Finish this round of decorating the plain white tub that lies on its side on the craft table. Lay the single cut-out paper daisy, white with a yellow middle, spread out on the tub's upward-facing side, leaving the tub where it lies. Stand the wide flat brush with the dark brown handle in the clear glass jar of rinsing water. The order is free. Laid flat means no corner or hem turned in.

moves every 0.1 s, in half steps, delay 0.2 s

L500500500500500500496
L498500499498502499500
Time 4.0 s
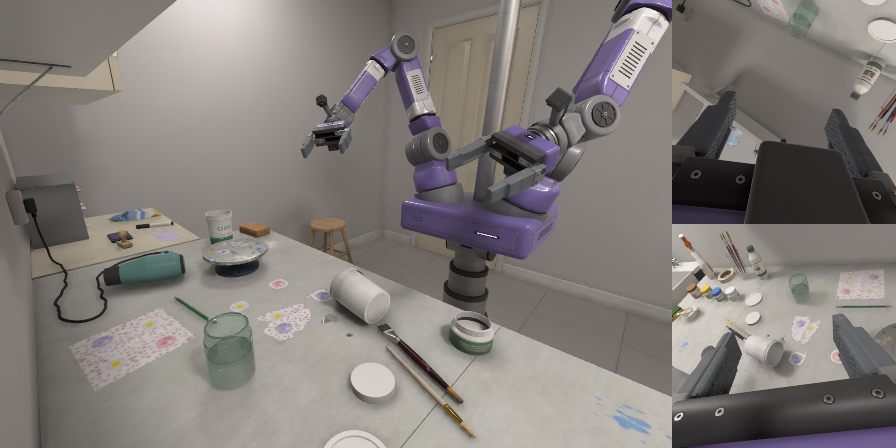C518 R492515455479539411405513528094e554442532 L556521378410539480535537414094e650442419

L497500497497508497486
L492500493495516496500
L489498488491524495485
L489498485488530492500
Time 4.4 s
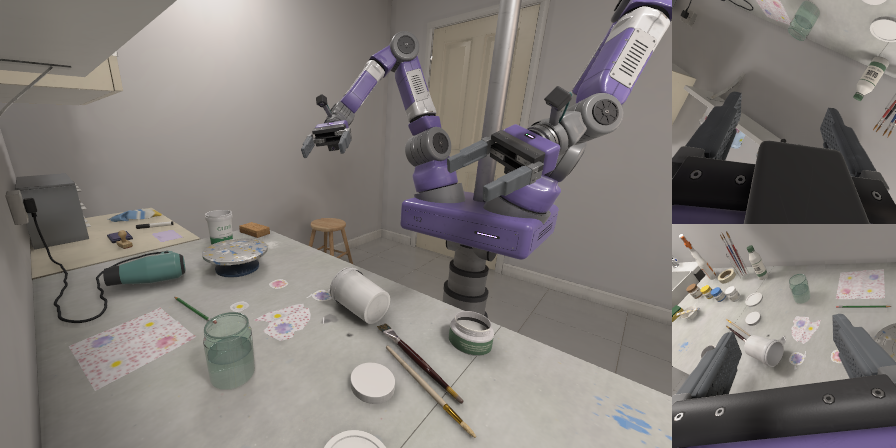C518 R492515455479539411405513528094e554442532 L555521378410541485531535411080e649443418

L489498485488532492489
L489498485488532492500
L488500487487532491489
L489500485487534491500
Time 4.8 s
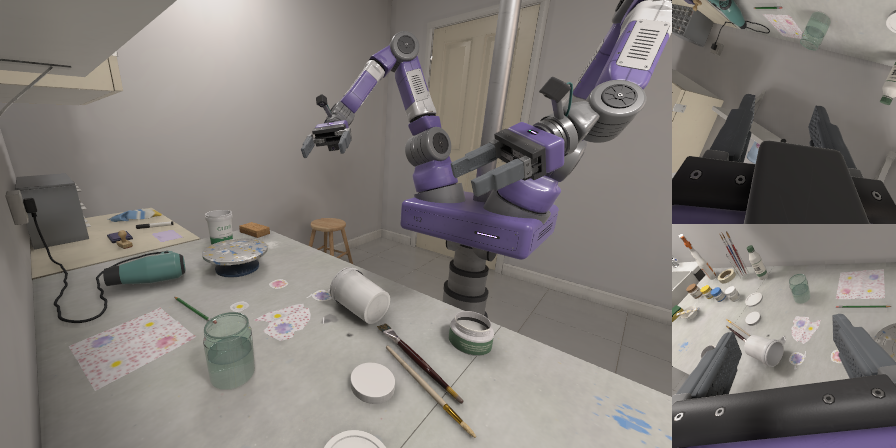C518 R492515455479539411405513528094e554442532 L553520374411545502511525404058e646445413

L489498485487534491490
L489500485488532492500
L491500486488532492491
L492504485487532491500
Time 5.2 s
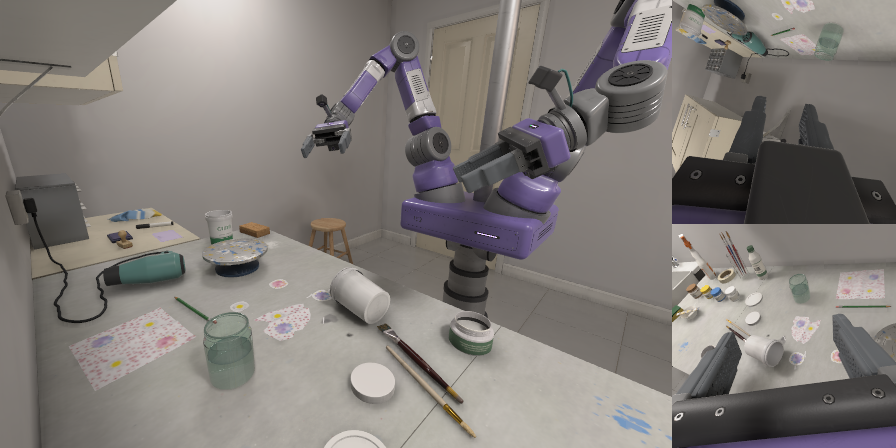C518 R492515455479539411405513528094e554442532 L550520371417552519488516402037e640448407

L490510484487532491494
L489526482488532492500
L490542481488532492500
L490560481488534492500
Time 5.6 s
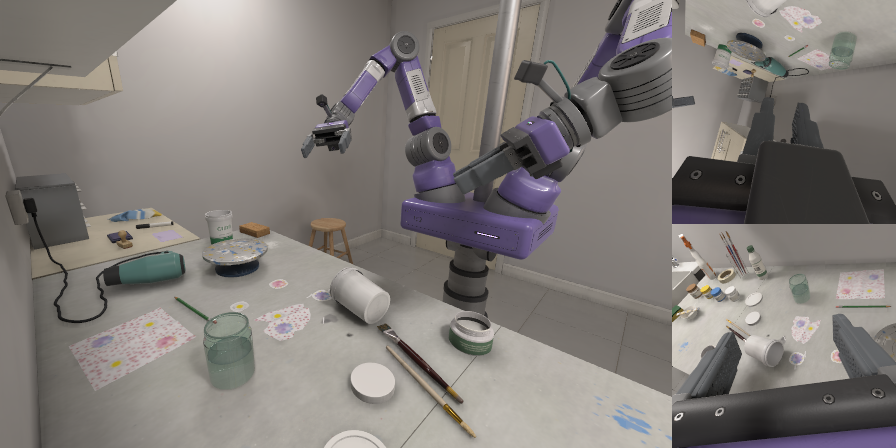C518 R492515455479539411405513528094e554442532 L548523368427559533465508407022e633453400

L489578479487534491500
L489592479487532491500
L490600478488530492500
L490602478488530492500
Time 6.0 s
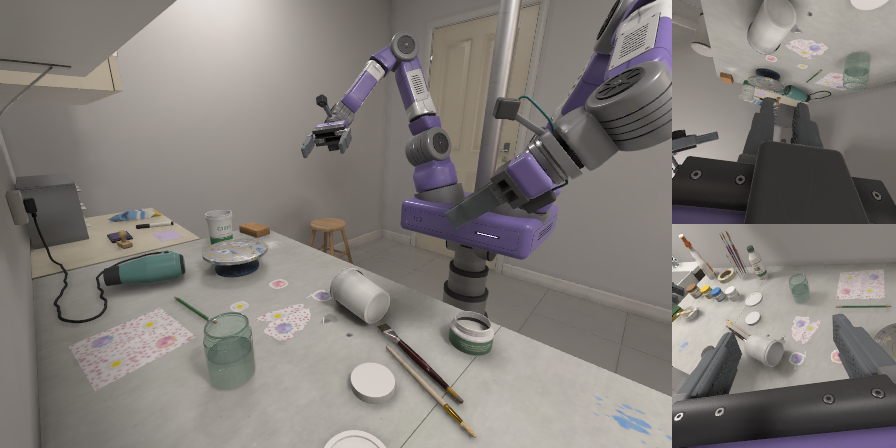C518 R492515455479539411405513528094e554442532 L546539363441568544443503418022e621464390

L490604478488530492500
L490604478488530492500
L491604476487530494500
L491600476487530494500
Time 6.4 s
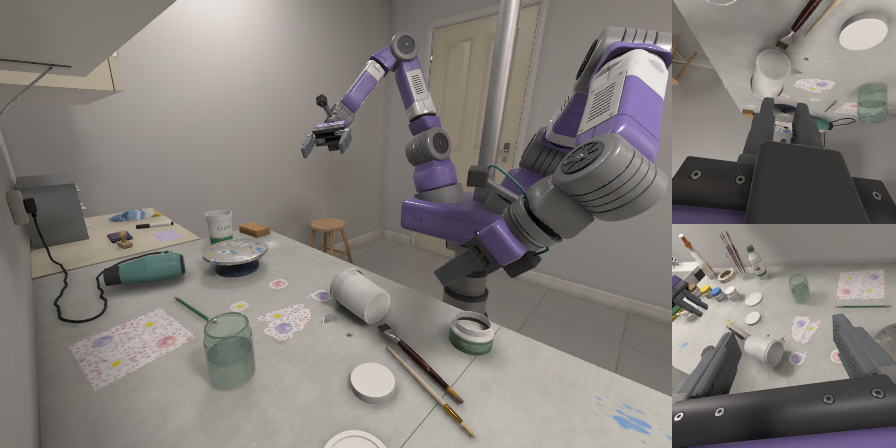C518 R492515455479539411405513528094e554442532 L544562358456574550425501433022e610482382

L491598476488530492500
L493580481490524494500
L495556488493516496500
L497528492494508498500
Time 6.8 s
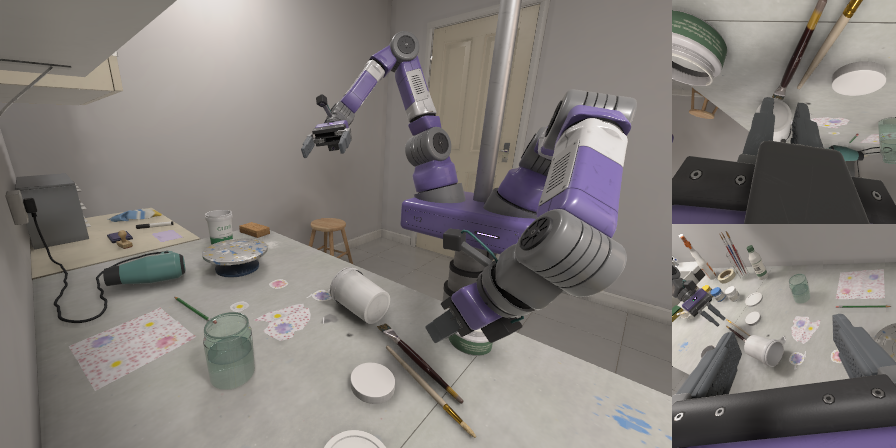C518 R492515455479540411405513528094e554442532 L543582354471580552413500451022e600504379

hold
L498502499
L500500500500500500500
L500500500
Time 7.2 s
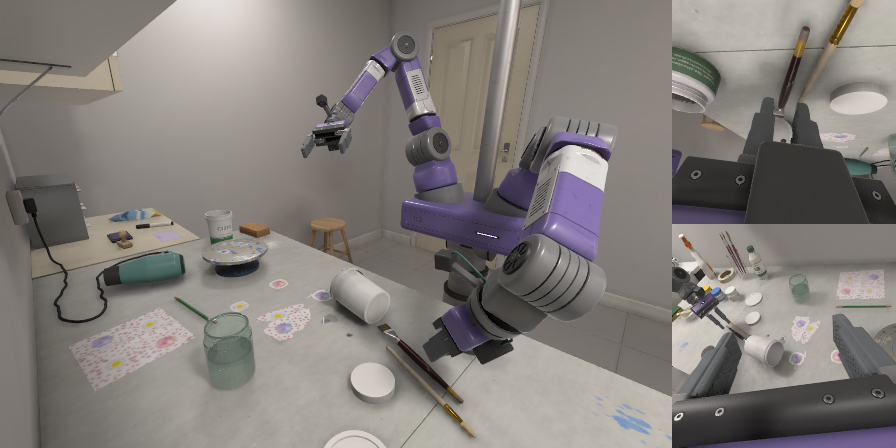C518 R492515455479539411405513528094e554442532 L542586353474582551411500455022e598509379

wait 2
L499508502
L497522503
L497534503
L499540504
